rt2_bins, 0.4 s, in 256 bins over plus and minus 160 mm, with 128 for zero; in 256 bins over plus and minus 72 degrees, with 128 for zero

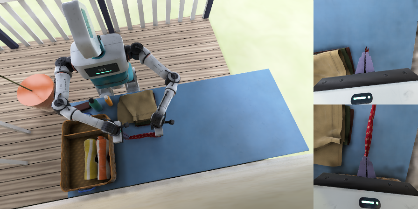R 550 50 122, 6 21 -98, 100 -6 4, 2. L 561 268 119, 5 0 -100, 100 -5 5, 2. Base. Camera 830 230 1296, -37 6 -93, 22 98 -3

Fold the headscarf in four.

0 113 131 124 128 132 129 255 111 131 124 128 132 129 255 128 128 128
